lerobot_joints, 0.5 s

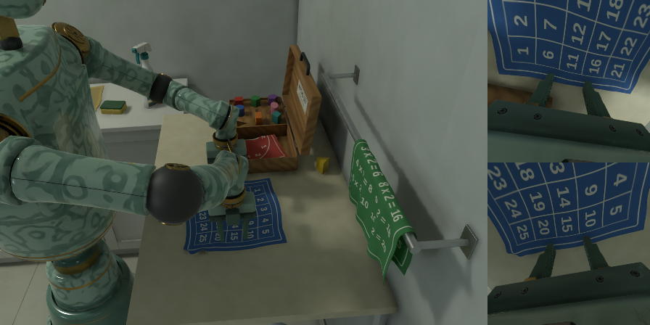R joints 90 17 -118 90 105 -71 4, 440 -71 37, -1 0 -100, 100 3 -1, 48. L joints 47 31 -60 98 91 -118 5, 438 159 36, 0 -1 -100, -100 -2 0, 51. Torso joints 399. Base. Camera 437 -788 805, 4 80 -60, 100 -8 -4
{"right_j1.pos": 89.6, "right_j2.pos": 16.6, "right_j3.pos": -118.3, "right_j4.pos": 89.8, "right_j5.pos": 104.9, "right_j6.pos": -71.1, "right_j7.pos": 3.7, "right_grip.pos": 44, "left_j1.pos": 47.3, "left_j2.pos": 30.8, "left_j3.pos": -59.7, "left_j4.pos": 97.6, "left_j5.pos": 91.2, "left_j6.pos": -117.7, "left_j7.pos": 4.6, "left_grip.pos": 46, "t1.pos": 399.3, "forward.pos": 0.0, "left.pos": 0.0, "turn_left.pos": 0.0}

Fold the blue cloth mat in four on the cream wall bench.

{"right_j1.pos": 86.4, "right_j2.pos": 15.9, "right_j3.pos": -118.6, "right_j4.pos": 86.8, "right_j5.pos": 102.2, "right_j6.pos": -69.3, "right_j7.pos": 2.2, "right_grip.pos": 44, "left_j1.pos": 44.8, "left_j2.pos": 29.8, "left_j3.pos": -59.7, "left_j4.pos": 94.9, "left_j5.pos": 86.5, "left_j6.pos": -113.8, "left_j7.pos": 0.8, "left_grip.pos": 46, "t1.pos": 399.3, "forward.pos": 0.0, "left.pos": 0.0, "turn_left.pos": 0.0}
